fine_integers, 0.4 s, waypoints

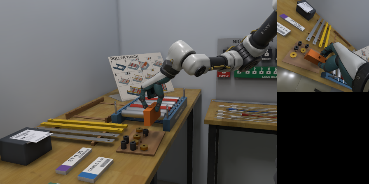R 376 -453 124, 0 0 -100, 74 -67 0, 18, tips 15 29 124, 24 62 126, 6 63 126, -10 40 58, -21 41 53. Base. Camera 688 334 380, -31 -92 -22, -95 32 -4
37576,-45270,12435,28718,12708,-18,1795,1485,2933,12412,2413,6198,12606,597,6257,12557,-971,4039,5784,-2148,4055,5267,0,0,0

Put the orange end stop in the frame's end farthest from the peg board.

37627,-45253,13452,28686,12693,45,368,1669,5194,11616,2160,4776,12100,531,5150,12053,-968,4173,5625,-2130,4098,5134,42,-60,9
